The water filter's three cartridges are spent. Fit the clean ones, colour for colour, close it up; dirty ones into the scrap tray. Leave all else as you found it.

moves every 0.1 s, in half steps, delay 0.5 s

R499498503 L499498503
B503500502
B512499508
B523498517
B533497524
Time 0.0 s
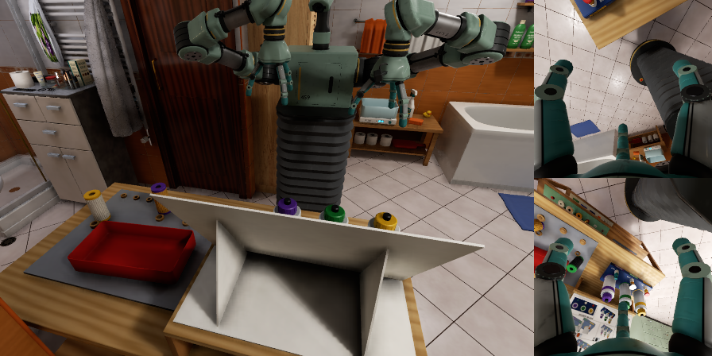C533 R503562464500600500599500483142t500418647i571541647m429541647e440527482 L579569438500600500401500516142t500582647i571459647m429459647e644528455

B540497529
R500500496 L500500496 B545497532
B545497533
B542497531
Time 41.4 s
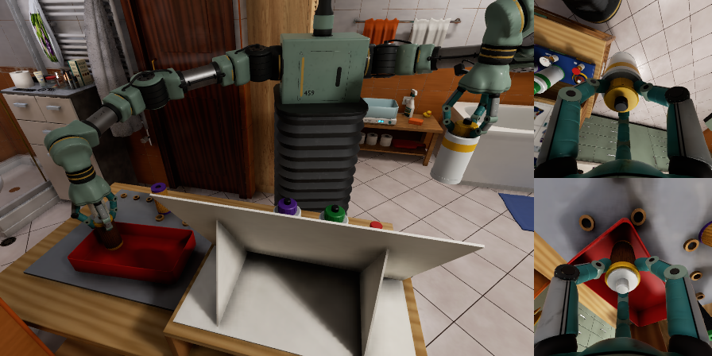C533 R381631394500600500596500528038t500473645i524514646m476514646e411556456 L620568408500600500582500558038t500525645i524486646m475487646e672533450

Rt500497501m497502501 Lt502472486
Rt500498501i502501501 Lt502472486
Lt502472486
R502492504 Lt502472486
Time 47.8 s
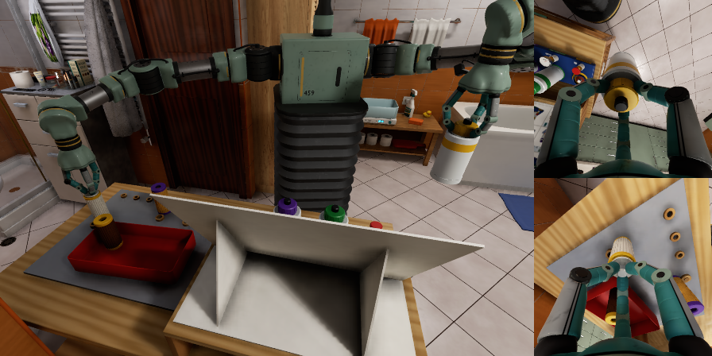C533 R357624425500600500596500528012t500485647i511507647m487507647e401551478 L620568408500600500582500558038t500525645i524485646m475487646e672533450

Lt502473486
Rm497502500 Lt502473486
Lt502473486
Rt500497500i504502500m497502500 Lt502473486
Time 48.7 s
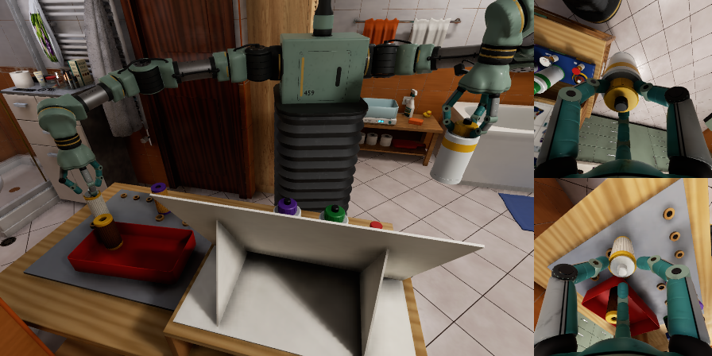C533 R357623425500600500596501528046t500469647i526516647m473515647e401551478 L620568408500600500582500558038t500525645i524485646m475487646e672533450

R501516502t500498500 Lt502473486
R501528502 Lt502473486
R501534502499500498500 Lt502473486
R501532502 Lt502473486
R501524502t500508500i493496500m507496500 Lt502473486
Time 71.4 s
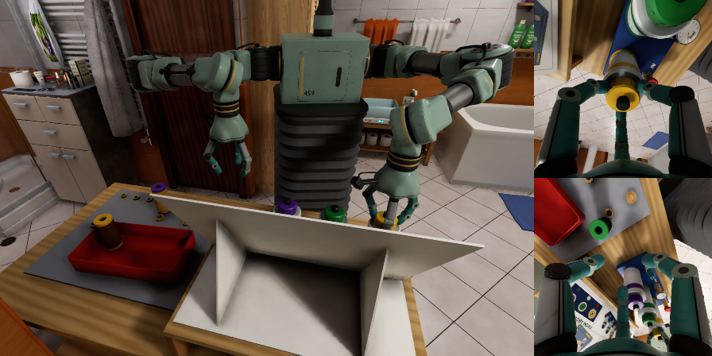C533 R474595407500600500596500528061t500462646i534520647m466519647e416541447 L567610371500600499443500582043t500529645i523484646m475481646e621535415

L503498503500356500500
L503498501500350500500
L501498502499348498500i499500500
L502498504499346498500
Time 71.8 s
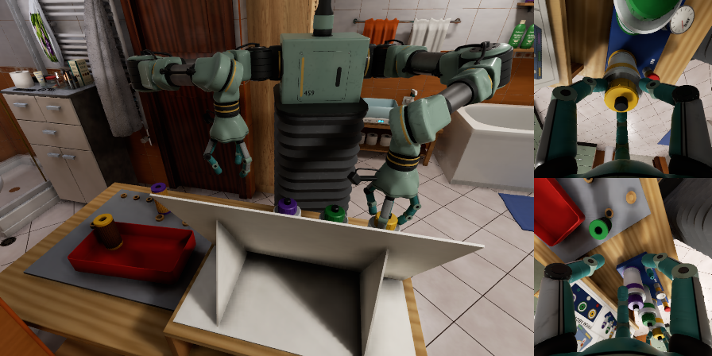C533 R474595407500600500596500528061t500462646i534520647m466519647e416542447 L567610371500600500448500586053t500535646i529483646m470481646e621535415

L502498504499346498500e499526498
L502498504498346501500
L503498503498346501500
L503498503500346500500
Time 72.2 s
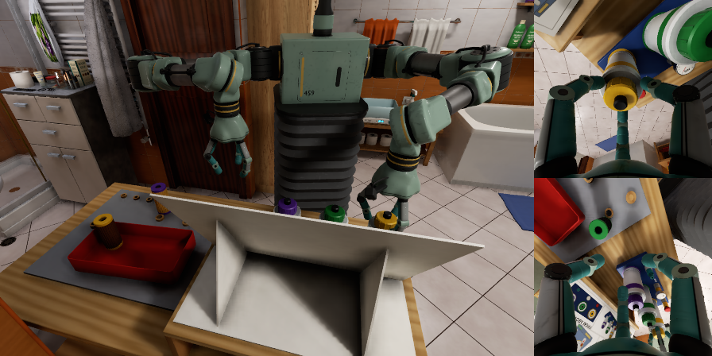C533 R475595407500600500596500528061t500462646i534520647m466519647e417542447 L567610371500600500405500530058t500536646i533481646m468481647e621537415

L503496501500346500500
L501498502500346500500
L502498504499348498500
L502498504499348498500
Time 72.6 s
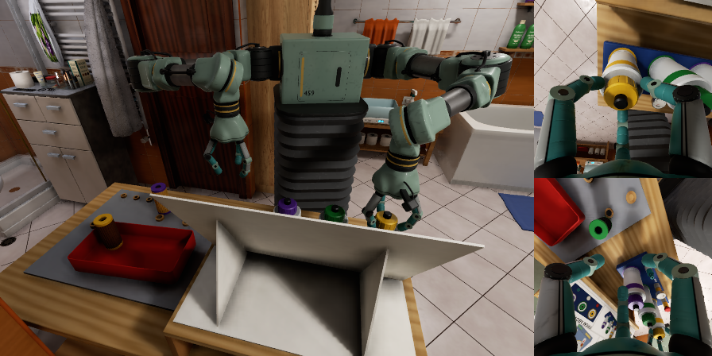C533 R474595407500600500596500528061t500462646i534520647m466519647e417542447 L567610371500600500414501449058t500536646i532481646m468481647e622540415

Re501502497 L502498504500348500500e497534499
L503498503500346500500
L503498503500346500500
L503498503500346500500
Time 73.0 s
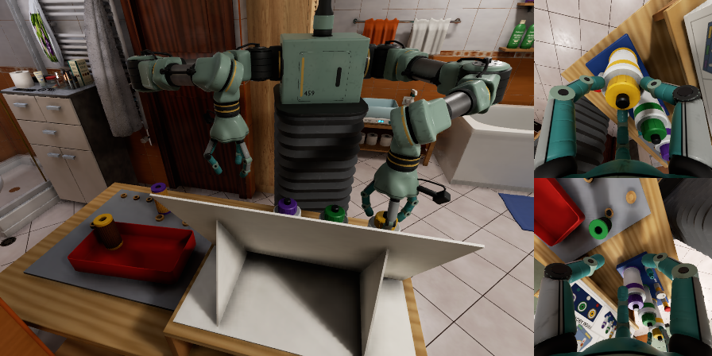C533 R475595407500600500596500528061t500462646i534520647m466519647e417542447 L567610371500600500480500402058t500536646i532481646m468481647e622544415

L501496502500346500500
L501498502500346500500
L501496502499346498500t500497500i497502500m504503500
L502498504499348498500t500491500i491505500
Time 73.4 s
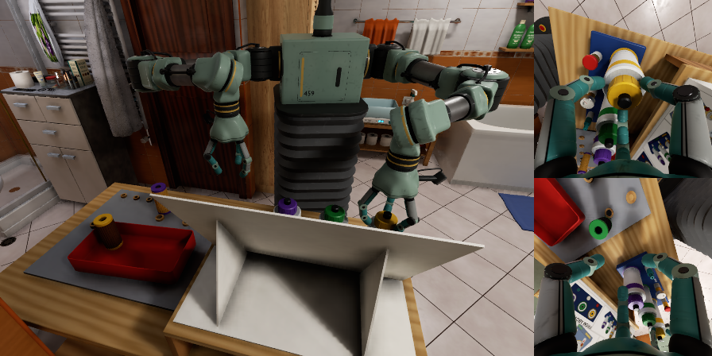C533 R474595407500600500596500528061t500462646i534520647m466519647e416542447 L567610371500600500559500419058t500536646i532481646m468481647e623548415

L502498504500354500500t500494500m505503499e489536500
L502498504500394500500t500496500i496503500m505503500
L502498504500438500500t500501500i497502500
Lt500486495i484509493m516511493
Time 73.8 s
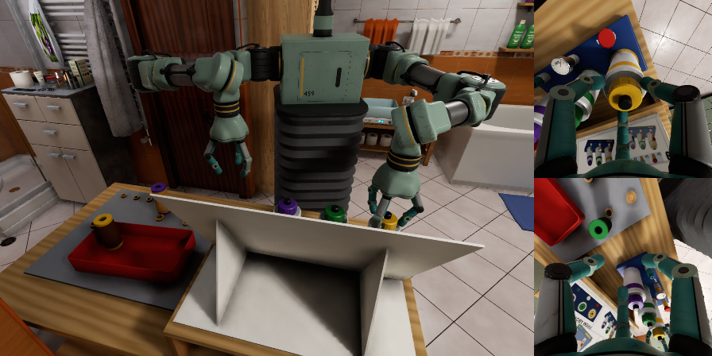C533 R475595407500600500596500528061t500462646i534520647m466519647e417542447 L567610371499600500600501490058t500536646i532481646m468481647e623553415

Lt500472487i469518480m532521480
Lt500463479i460523468m542527467
Li463523470m540527468
L502496504500508500500t500465480
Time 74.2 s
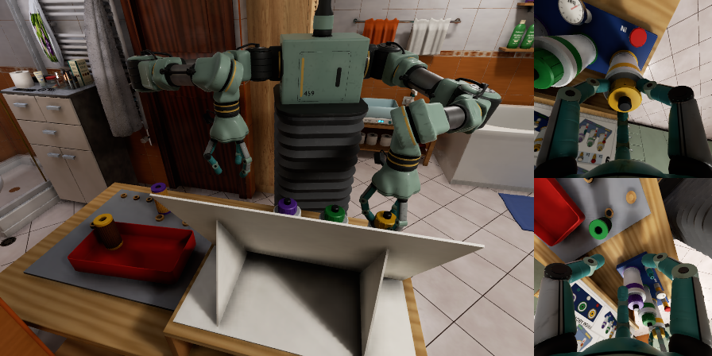C533 R475595407500600500596500528061t500462646i534520647m466519647e417542447 L567610371500600500578500563045t500531646i525485646m472483647e622557415

L502496504500546500500
L502496504501592502500m540527468
L503496503501628502500
L503496503501644502500
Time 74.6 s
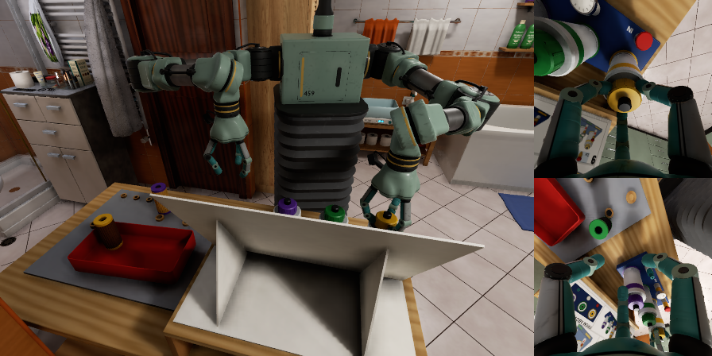C533 R474595407500600500596500528061t500462646i534520647m466519647e416542447 L567610371500600500570500571039t500528645i520487645m475484646e622558415

L503496501499650503500i466525471
L501496502499652503500
L500496500501654502500
L498496501500654500500
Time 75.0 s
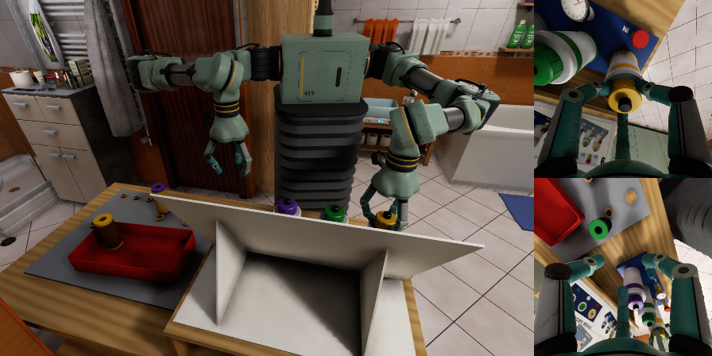C533 R475595407500600500596500528061t500462646i534520647m466519647e416542447 L567610371500600500583500556038t500528645i519486645m474485646e622557415

L498496501500654500500
L496496502501654502500e492482497
L496496502501654502500
L495496502501654502500
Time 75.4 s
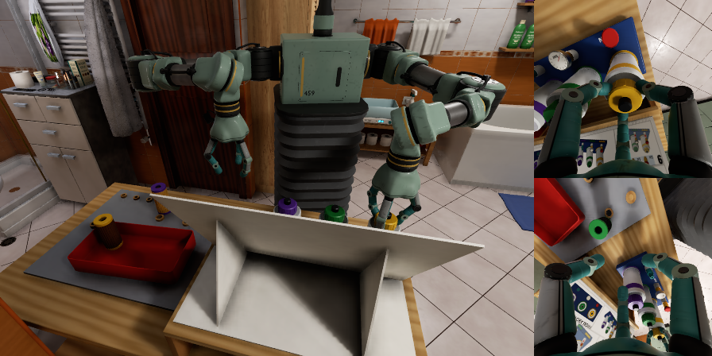C533 R475595407500600500596500528061t500462646i534520647m466519647e417542447 L567610372500600500598500481038t500528645i519487645m474485646e623552415

L495496502501654502500
L494496505501654502500
L494496505501654502500i466525471
L492496506500656500500
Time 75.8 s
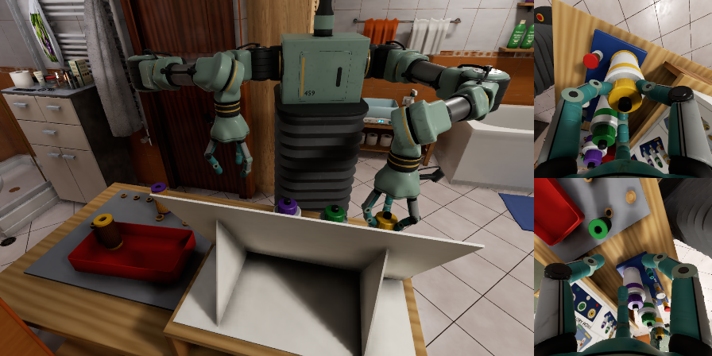C533 R475595407500600500596500528061t500462646i534520647m466519647e417542447 L568610371501600500551500414038t500528645i520487645m475485646e623547415

L493496508500656500500
L493496508502656499500
L493496510502654499500
L493496510502654499500
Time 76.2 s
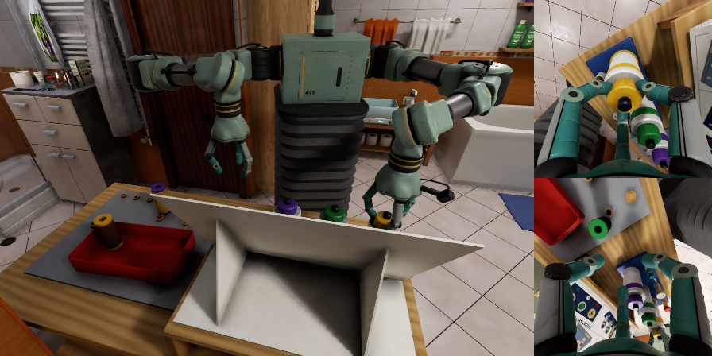C533 R475595407500600500596500528061t500462646i534520647m466519647e417542447 L568610371500600500471500404038t500528645i520487645m475485646e623544415

L496496511503654501500i465526471m538528469
L496496511502654499500t500472486i471520480m531522479
L496496511502654499500t500490496i489508495m512509495
L499496512502646499500t500501500i501500500m500499500
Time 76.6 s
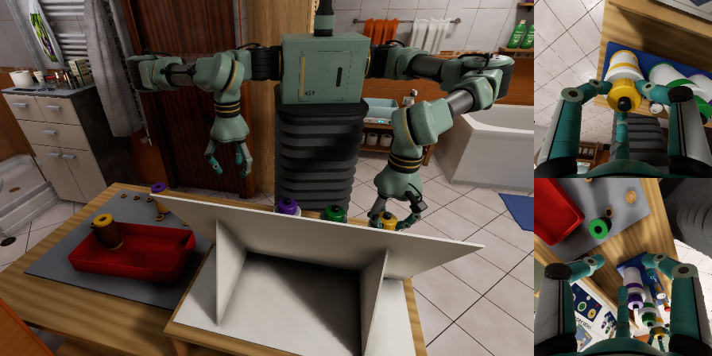C533 R475595407500600500596500528061t500462646i534520647m466519647e416542447 L568610370500600499409500458038t500528645i521487645m476484646e622540415

L500496511502608499500t500502500i501500500m499499500
Lt500504500i502500500m498500500
L501498506500528500500t500505500i502501499m497499499
L500500504500502500500t500505501i508499500m494499500
